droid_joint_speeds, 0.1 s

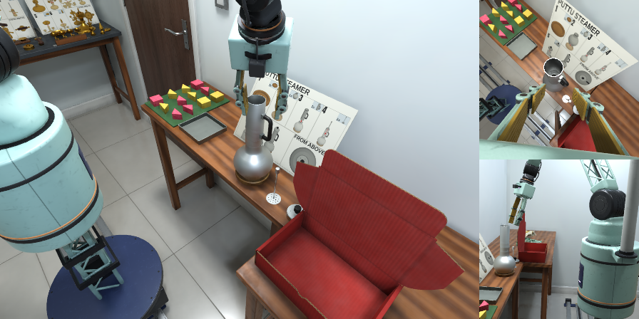R joints 46 28 123 38 31 64, 544 -375 334, 27 19 -95, 59 -81 1, 75. Torso joints 268. Camera 66 -814 744, 49 54 -68, 74 -67 1

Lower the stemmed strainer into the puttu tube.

[-0.19, 0.31, -0.19, -0.82, -0.30, 0.75, 0.77, 0.000]
